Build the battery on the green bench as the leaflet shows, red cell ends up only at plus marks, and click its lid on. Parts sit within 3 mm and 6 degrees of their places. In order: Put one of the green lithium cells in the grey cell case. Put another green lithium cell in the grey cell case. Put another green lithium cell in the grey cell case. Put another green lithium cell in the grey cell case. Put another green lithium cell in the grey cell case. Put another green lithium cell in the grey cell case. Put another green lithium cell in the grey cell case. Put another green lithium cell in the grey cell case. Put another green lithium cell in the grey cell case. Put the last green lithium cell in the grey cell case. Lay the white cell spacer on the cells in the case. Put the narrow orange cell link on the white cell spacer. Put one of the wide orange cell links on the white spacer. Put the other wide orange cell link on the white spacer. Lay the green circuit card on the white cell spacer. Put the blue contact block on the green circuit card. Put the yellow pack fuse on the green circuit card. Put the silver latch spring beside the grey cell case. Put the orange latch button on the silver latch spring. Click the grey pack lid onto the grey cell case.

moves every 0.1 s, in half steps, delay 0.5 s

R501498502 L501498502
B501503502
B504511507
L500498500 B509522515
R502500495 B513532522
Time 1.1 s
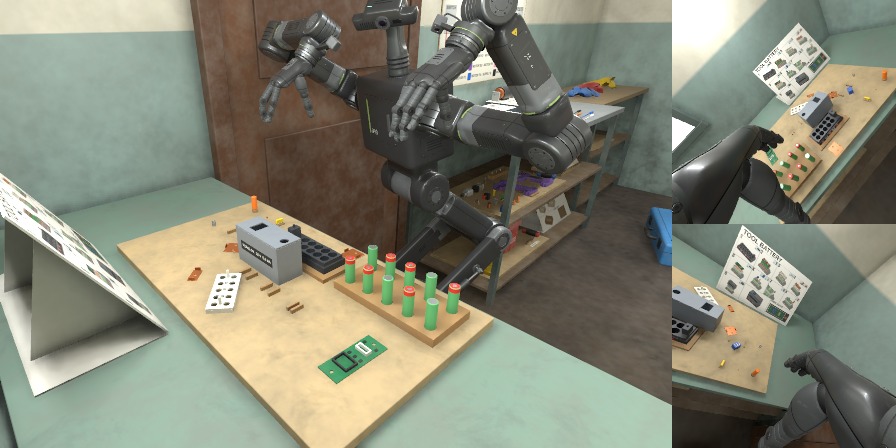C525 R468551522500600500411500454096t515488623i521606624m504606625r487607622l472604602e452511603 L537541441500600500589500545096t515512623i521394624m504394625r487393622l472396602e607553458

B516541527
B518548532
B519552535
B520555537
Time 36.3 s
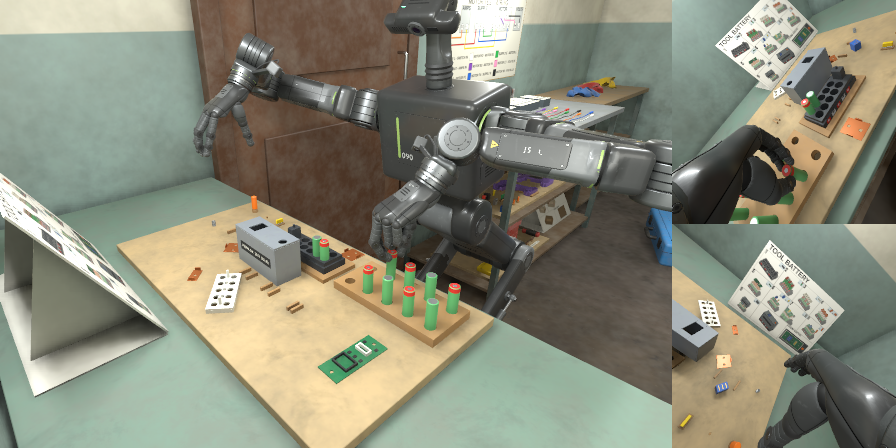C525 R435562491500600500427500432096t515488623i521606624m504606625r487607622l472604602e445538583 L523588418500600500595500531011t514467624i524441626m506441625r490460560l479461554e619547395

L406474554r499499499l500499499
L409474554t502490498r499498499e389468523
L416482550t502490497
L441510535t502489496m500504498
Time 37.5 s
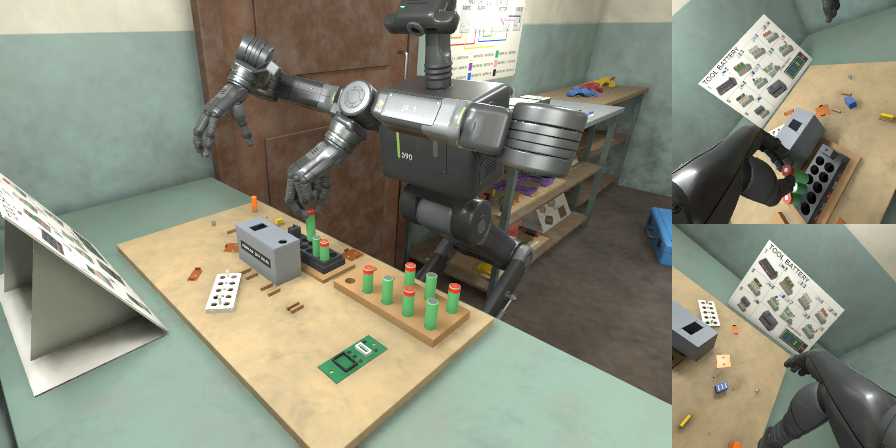C525 R435562491500600500427500432096t515488623i521606624m504606625r487607622l472604602e445538583 L485583440500600500595500531011t514467624i524442626m506442624r490457556l478458551e571537398

L504498499
hold
hold
hold
L501498499
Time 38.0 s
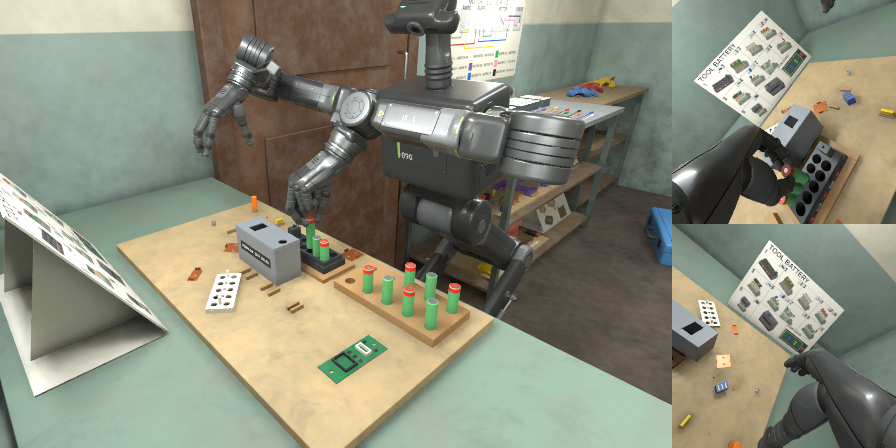C525 R435562491500600500427500432096t515488623i521606624m504606625r487607622l472604602e445538583 L485585440500600500595500531011t514467624i524442626m506442624r490457556l478458551e571538398

L501500496501500501500
L500504494
L501506496501500501500
L501508499
L503508500
L503510500
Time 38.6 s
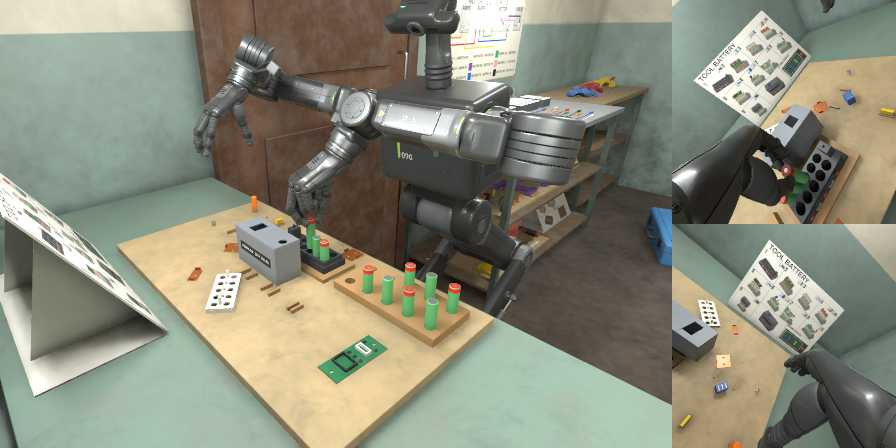C525 R435562491500600500427500432096t515488623i521606624m504606625r487607622l472604602e445538583 L485585439500600500595500531011t514467624i524442626m506442624r490457556l478458551e571539398

L503508500
L503508500
L503508500
L503510500e500500500
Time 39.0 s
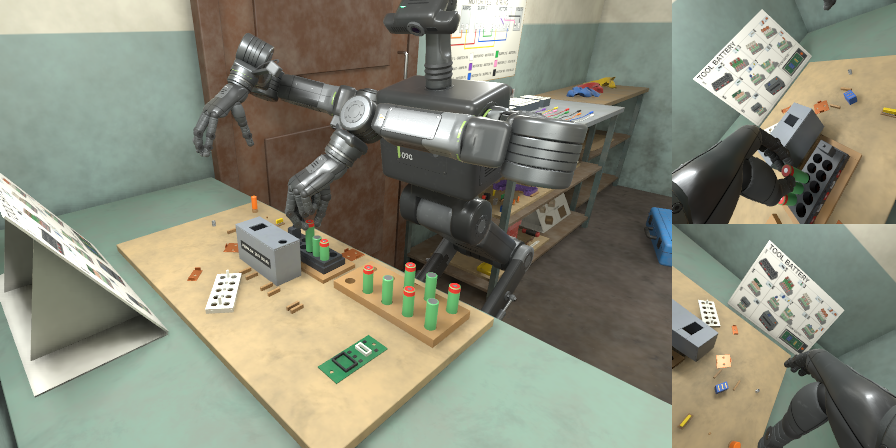C525 R435562491500600500427500432096t515488623i521606624m504606625r487607622l472604602e445538583 L485587439499600501595500531011t514467624i524442626m506442624r490457556l478458551e572540397

L503510500
L503508500
L503510500t502489497m500503499
L503510500
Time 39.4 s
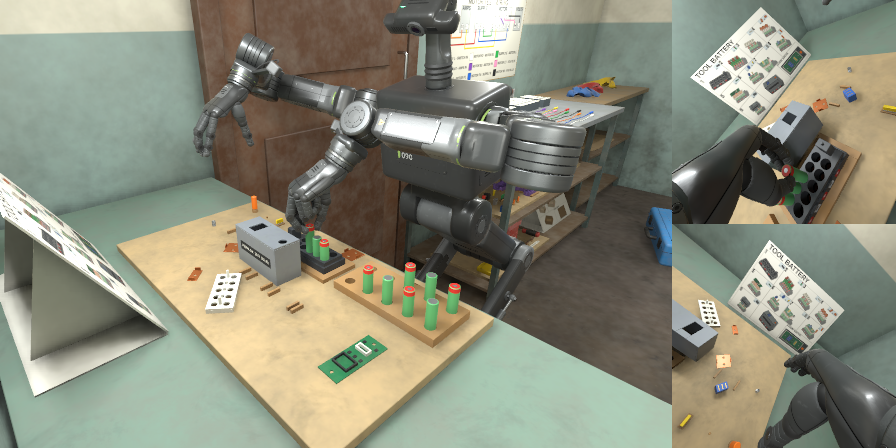C525 R435562491500600500427500432096t515488623i521606624m504606625r487607622l472604602e445538583 L485589439499600501595500531011t514467624i524442626m506442624r490457556l478458551e572541397

L503508500
L503506500
hold
hold
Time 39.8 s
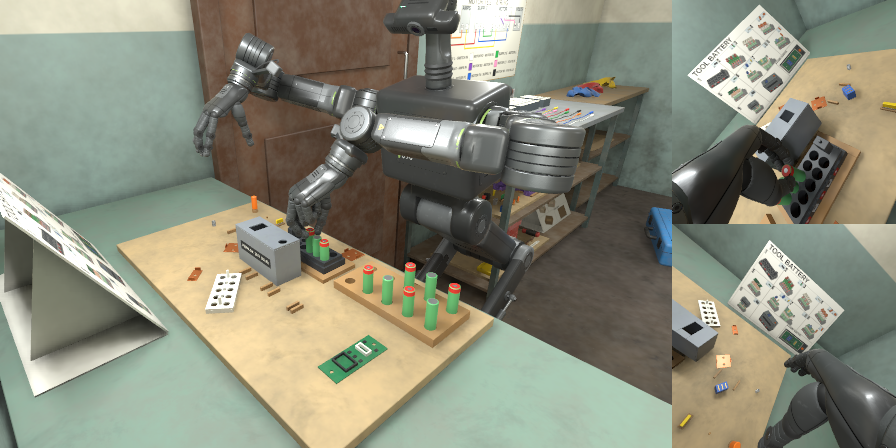C525 R435562491500600500427500432096t515488623i521606624m504606625r487607622l472604602e445538583 L485592439499600501595500531011t514467624i524442626m506442624r490457556l478458551e572542397

L503498500
hold
hold
hold
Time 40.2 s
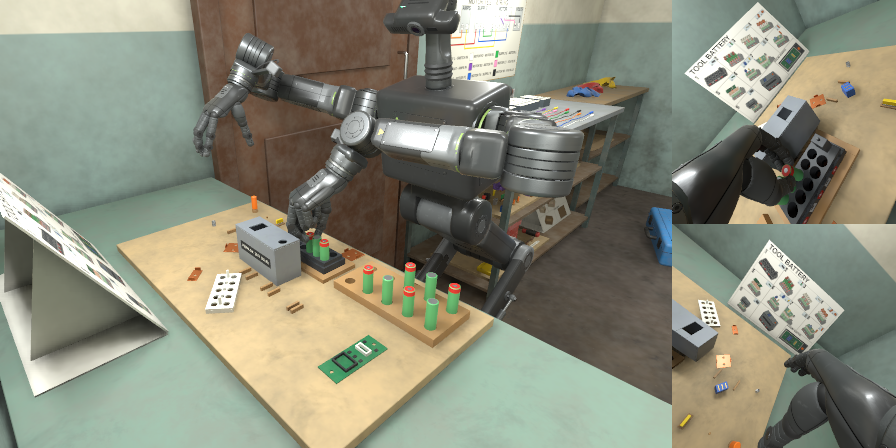C525 R435562491500600500427500432096t515488623i521606624m504606625r487607622l472604602e445538583 L485593439499600501595500531011t514467624i524442626m506441625r490457556l478458551e571543397

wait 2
Lt501494499i499505499m500502500
Lt500499500i500501500m500501500
Lt500501500i500499500m500499500
Lt500501500i500498500m500498500
Lt500502500i500498500m500497500
Lt500503500i500497500m500497500
Lm500497500
Lt500501500i500497500r500501501l500500501
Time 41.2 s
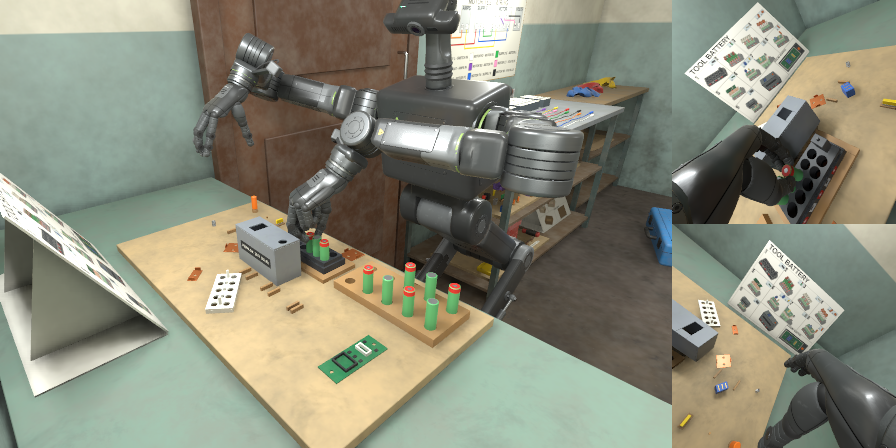C525 R435562491500600500427500432096t515488623i521606624m504606625r487607622l472604602e445538583 L485593439499600501595500531012t514468624i524441626m506441625r490457556l478458551e571543397

Lm500498500
Lr500500501
L504484499t501503500i500495500m500495500r500501502l501501502
L508454491500498500500t501504500i500495499m500493500l501502503
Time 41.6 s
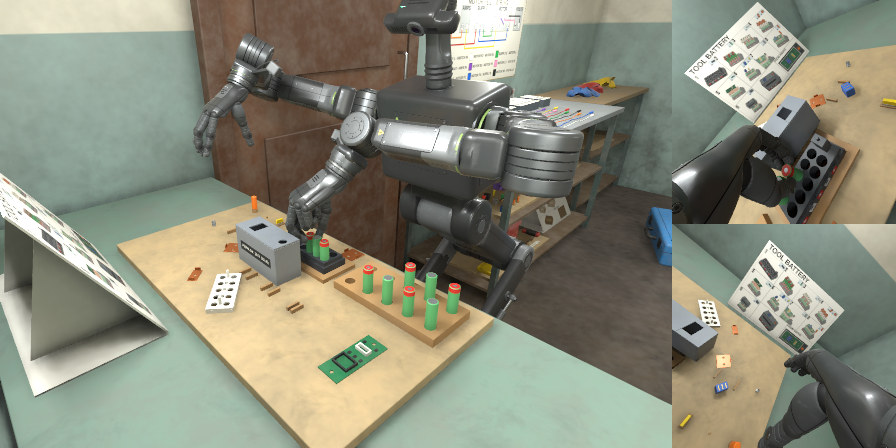C525 R435562491500600500427500432096t515488623i521606624m504606625r487607622l472604602e445538583 L485593439499600501595500531018t514471624i524438626m506438625r490457556l478458551e571543397

L524442475500488500500m500495500r500502506l500501502
L547462451500474500500r500500504l501502503
L565486432500464500500r500500503l501502503
L576500421500460500500r500500502e578498486
L576502421499458499500r500500502l500500502
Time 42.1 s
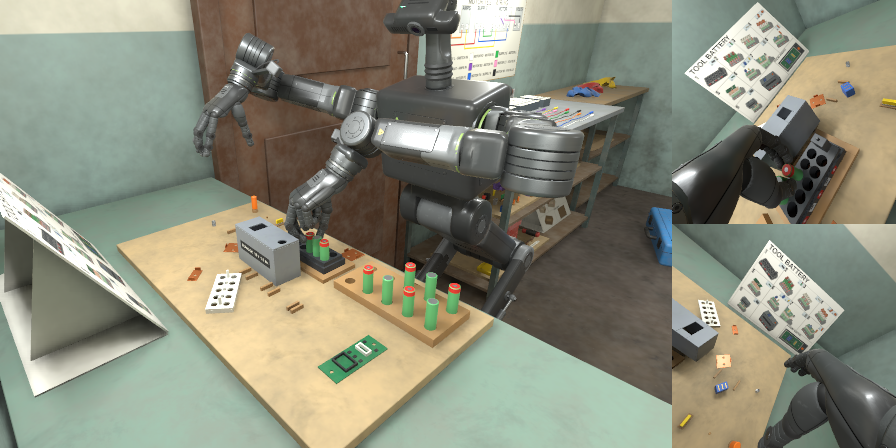C525 R435563491500600500427500432096t515488623i521606624m504606625r487607622l472604602e445538583 L485592439499600501595500531024t514473624i524434626m506434625r490458558l478459553e572541397

L576502421499458499500r500500502
L573502421499458499500r500500502
L575502419500458497500l501500501
L571506426500462497500l501500501e565506502
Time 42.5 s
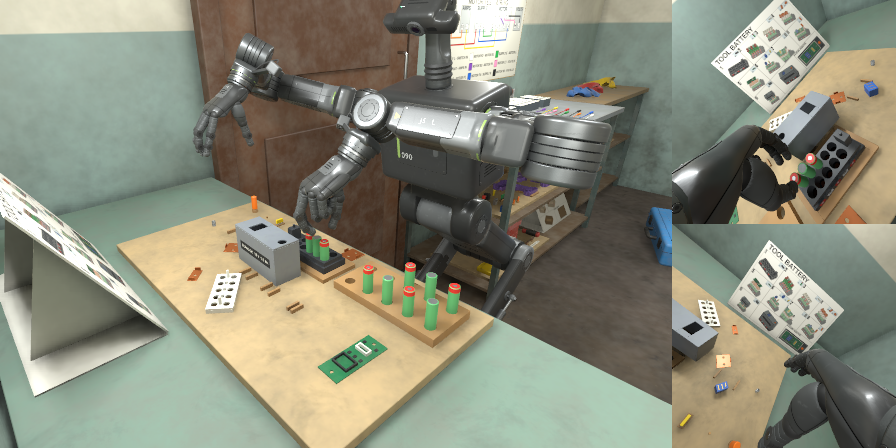C525 R435562491500600500427500432096t515488623i521606624m504606625r487607622l472604602e445538583 L494585428499600501587501549030t515475624i524431625m506430625r490459562l479462556e585539394

L560512438499468499500r500500501
L543522455499476499500l500499501
L522540477
L508540494500496500500
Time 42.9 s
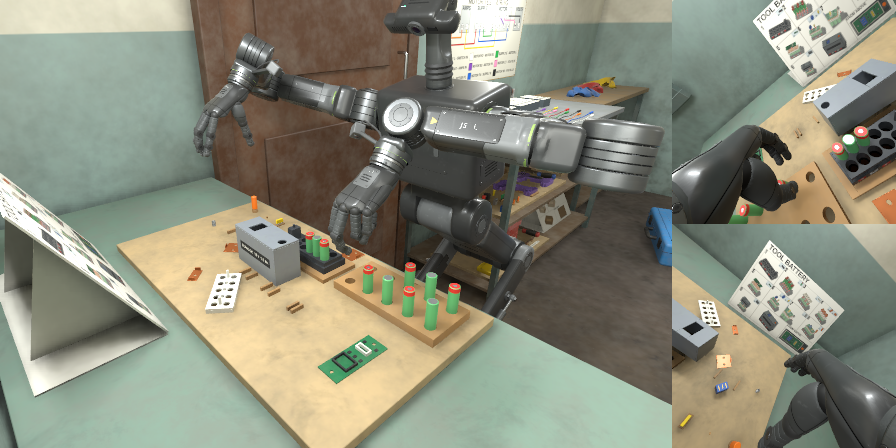C525 R435562491500600500427500432096t515488623i521606624m504606625r487607622l472604602e445538583 L509586412499600500569501572030t515475624i524431625m506430625r490459565l478462558e600541393

L501524501
hold
hold
hold
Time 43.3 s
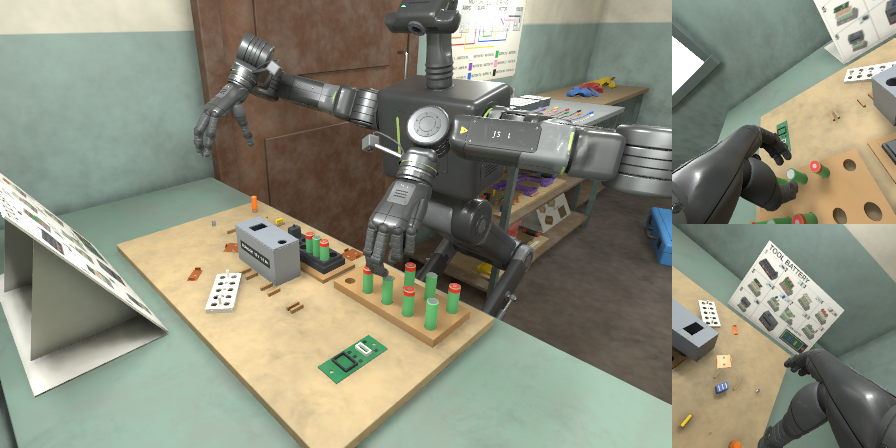C525 R435562491500600500427500432096t515488623i521606624m504606625r487607622l472604602e445538583 L519589401500600500554500584030t515475624i524431625m506430625r490459566l479462559e608543394

Lt500498500i500501500m500502500
Lt500495500i500504500m500504500
Lm500504500
Lt500495500i500504500m500504500
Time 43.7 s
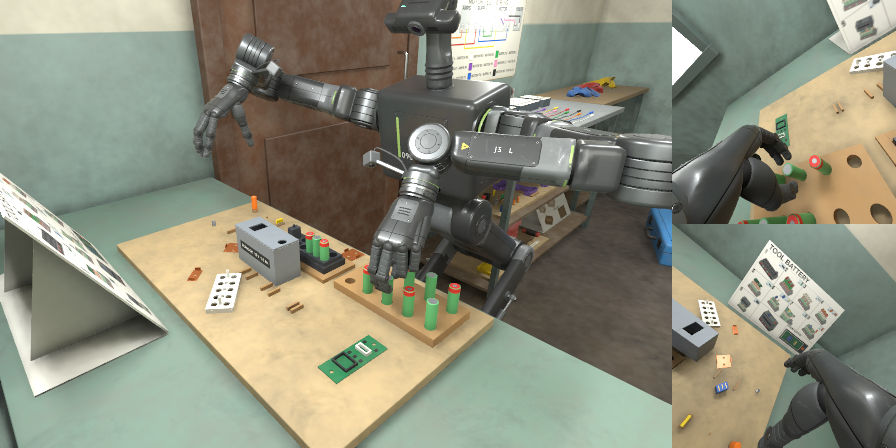C525 R435562491500600500427500432096t515488623i521606624m504606625r487607622l472604602e445538583 L520594400500600500553500585030t515475624i524431625m506430625r490459566l479461559e608545393

Lt500496500i500504500m500504500
Lt500496500i500504500m500504500
Lt500496500i500504500m500504500
Lt500496500i500504500m500504500
Lt500501500i500499500m500504500
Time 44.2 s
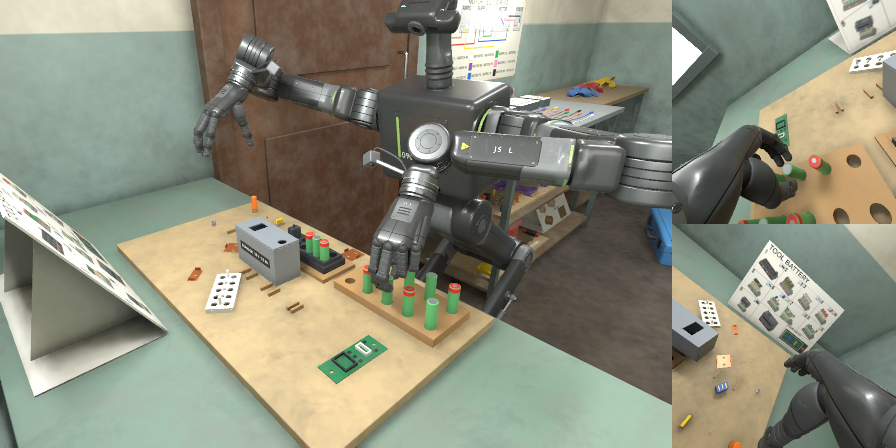C525 R435562491500600500427500432096t515488623i521606624m504606625r487607622l472604602e445538583 L520594400500600500553500585023t515472624i524434625m506434625r490459566l479461559e608545393

Lt500501500i500499500m500504501
Lm500505500
Lt501493498i499504499m500500499
Lt501491498i499505499m500501498r500500497l500500498
